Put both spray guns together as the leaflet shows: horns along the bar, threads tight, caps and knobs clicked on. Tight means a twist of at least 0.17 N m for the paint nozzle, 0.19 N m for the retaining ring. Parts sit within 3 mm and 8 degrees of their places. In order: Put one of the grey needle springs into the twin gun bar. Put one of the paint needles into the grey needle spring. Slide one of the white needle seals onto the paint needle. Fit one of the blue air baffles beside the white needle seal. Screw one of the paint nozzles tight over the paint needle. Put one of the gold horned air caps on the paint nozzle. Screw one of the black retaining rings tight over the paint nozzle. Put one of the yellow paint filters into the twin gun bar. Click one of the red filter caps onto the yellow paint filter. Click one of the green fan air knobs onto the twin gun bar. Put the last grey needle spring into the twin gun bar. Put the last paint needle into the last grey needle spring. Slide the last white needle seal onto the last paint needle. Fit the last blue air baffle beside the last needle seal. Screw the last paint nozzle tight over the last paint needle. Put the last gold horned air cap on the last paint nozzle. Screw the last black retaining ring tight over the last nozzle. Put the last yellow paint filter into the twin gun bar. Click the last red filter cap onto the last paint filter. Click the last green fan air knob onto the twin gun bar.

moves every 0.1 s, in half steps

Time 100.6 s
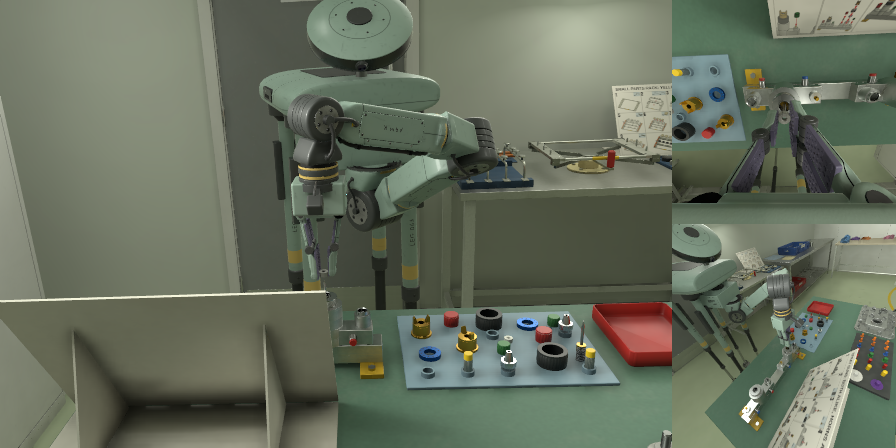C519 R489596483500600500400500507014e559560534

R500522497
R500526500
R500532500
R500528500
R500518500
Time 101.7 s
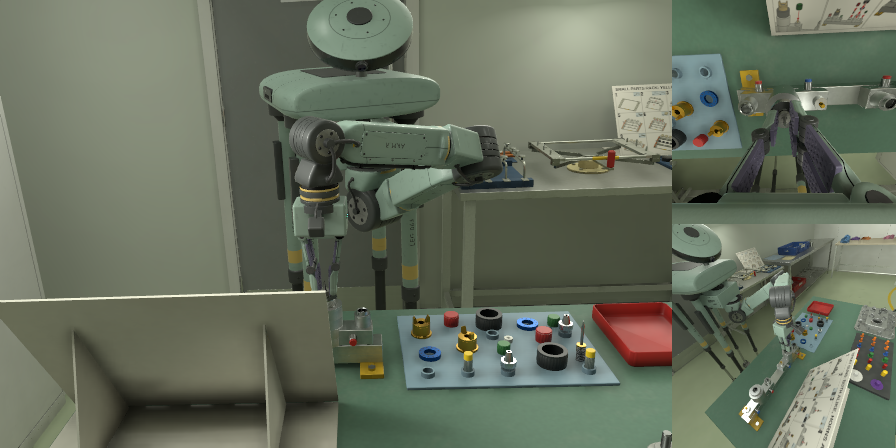C519 R489604483500600500400500507016e561563533

hold
hold
R500488500
R500468500
R503442500
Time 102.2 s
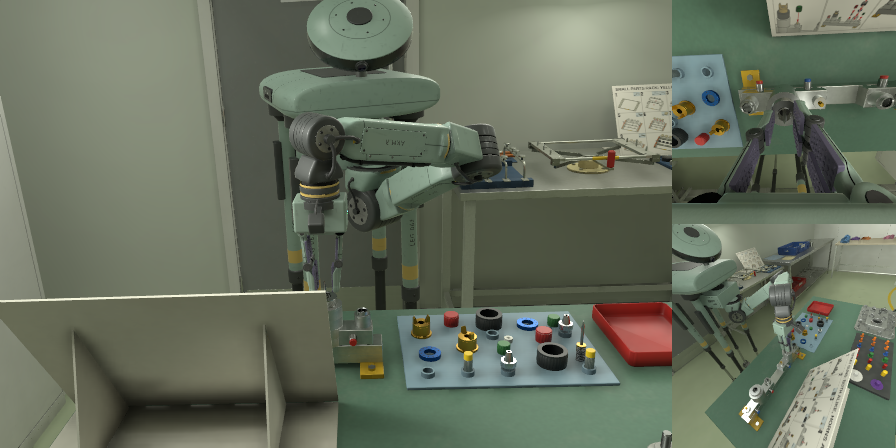C519 R489602483500600500400500507024e561562534

R511422501500498500500
R537430501
R570458500500496500500
R592498500502496499527
R600528499502496499500
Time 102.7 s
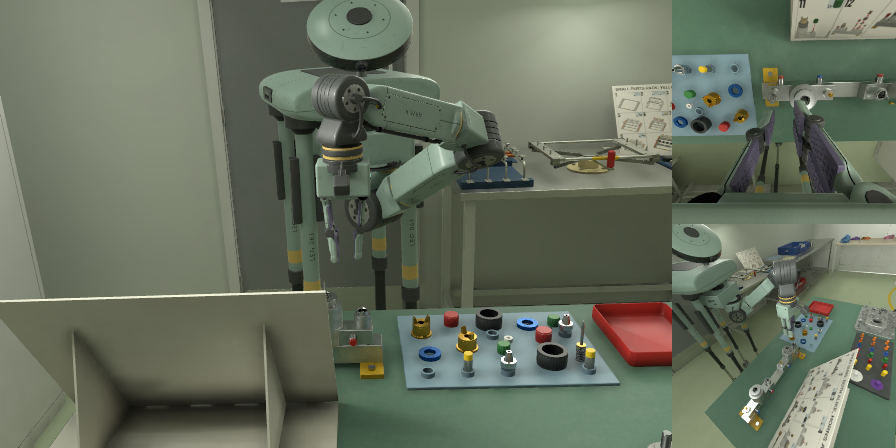C519 R501589483500600500400500505024e565558540

R595548500500496500500
R588556501500496500500
R585562501502496499500
R581568502502496499500
R572576501500494500500e552548530
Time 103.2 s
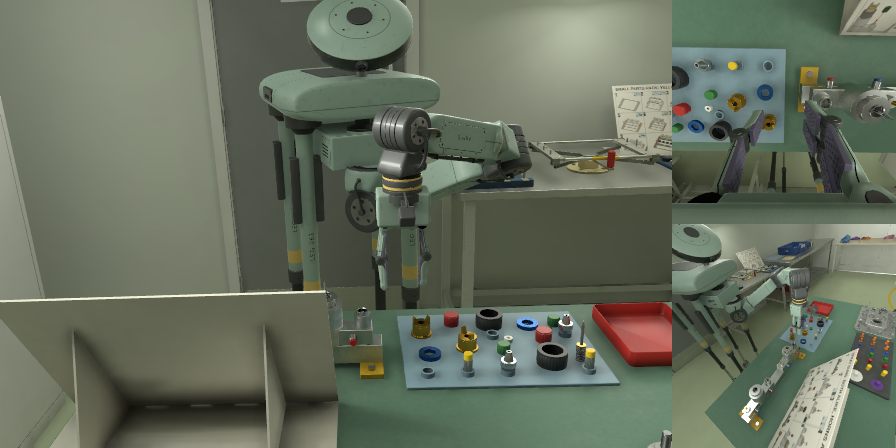C519 R524604483500600500400500501051e581567549

R560578501e546550525
R541570500500496500500
R523556500
R507534499
R501514502
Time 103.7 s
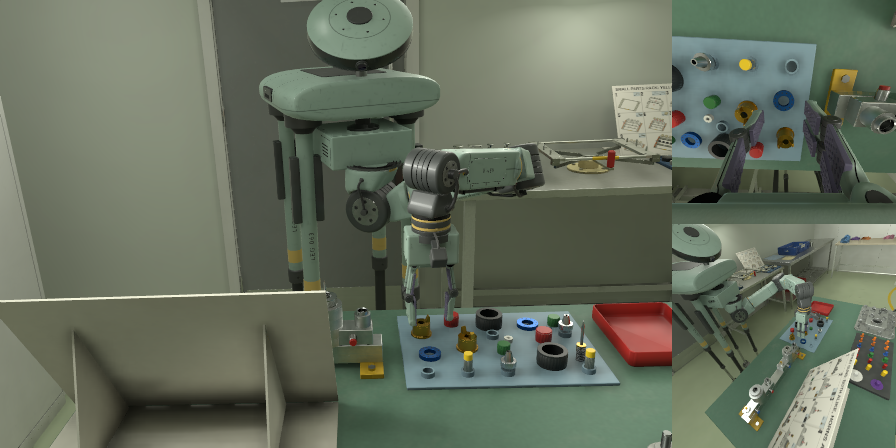C519 R533619483500600500400500498051e588576553

R500502500
hold
hold
R498518501
R498538501
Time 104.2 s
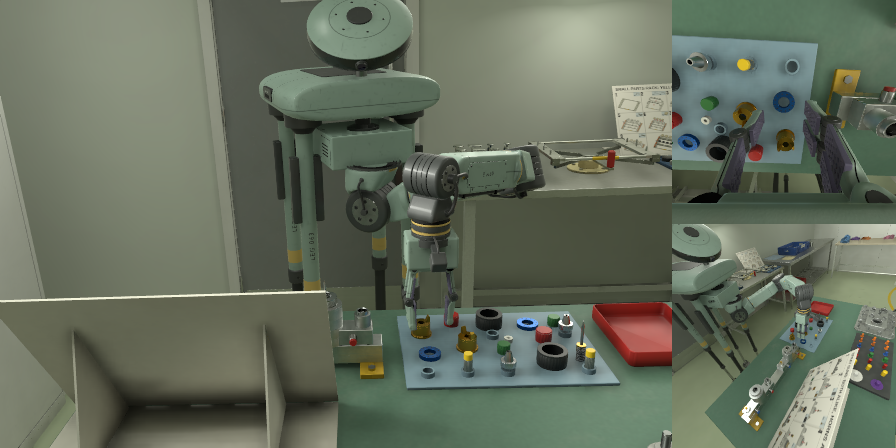C519 R533622483500600500400500498051e588577553

R500556500
R500564500
R500554500
R500538500
R500524500
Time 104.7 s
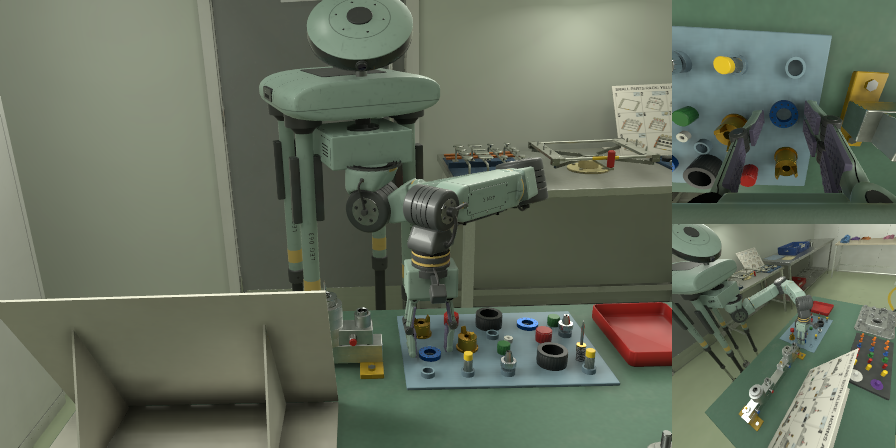C519 R533635483500600500400500498051e590583552

R500516500
R500508500
hold
hold
R500500500499500498483
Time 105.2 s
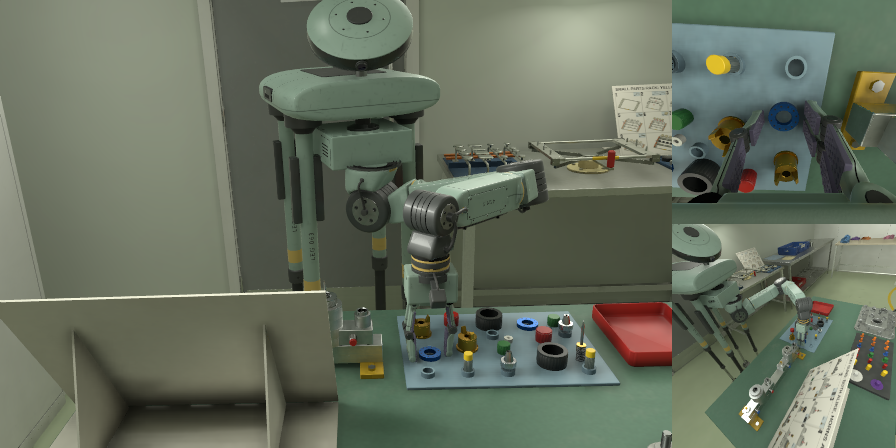C519 R533636483500600500400500498051e591584552

hold
R500500500500500500500
hold
hold
hold
R500500500500500500496
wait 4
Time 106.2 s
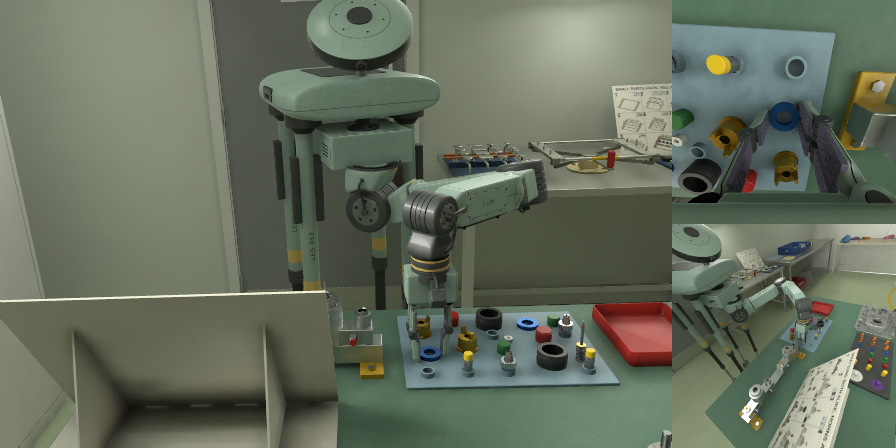C519 R533636483500600500400500498038e591584552

R500476500
R494450499
R474422500500498500500
R452414500500496500500
R430408500500494500500
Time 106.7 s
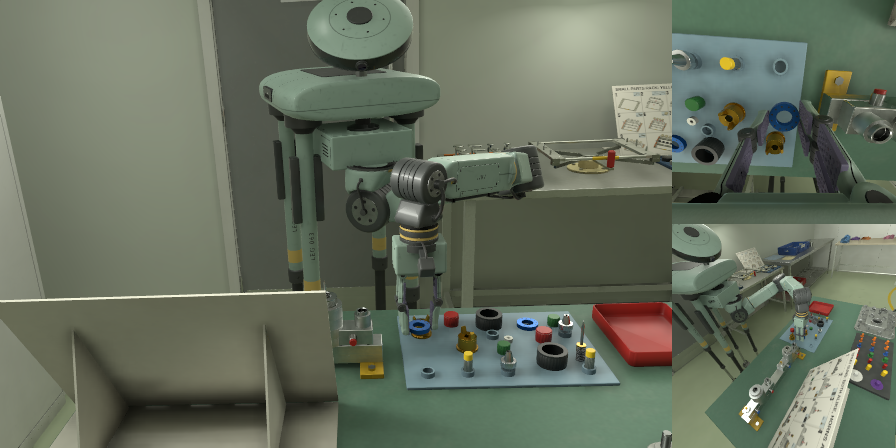C519 R527620483500600499400500496038e587577551

R420414500
R418422500502496499500
R413424500500496500500
R410426500500494500500
R408430500
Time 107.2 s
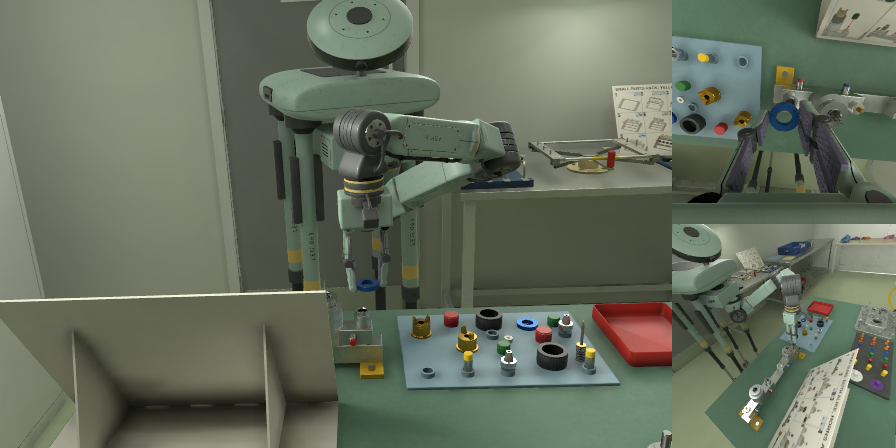C519 R504600483500600500400500492038e572563542

R409440499500496500500e430472461
R415452499500496500500e436498452
R438480499e457514460
R468510498
R490518500
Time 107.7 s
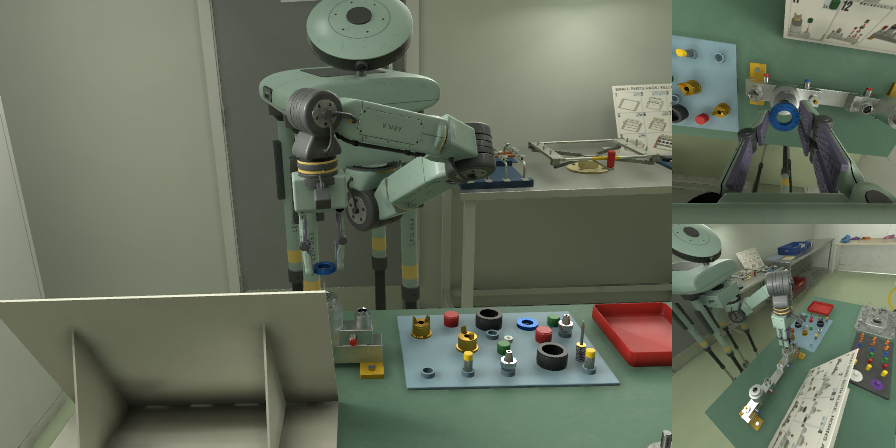C519 R489594483501600500400501490038e558562532

R497508500
R500500500
hold
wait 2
R500516500
R502532499
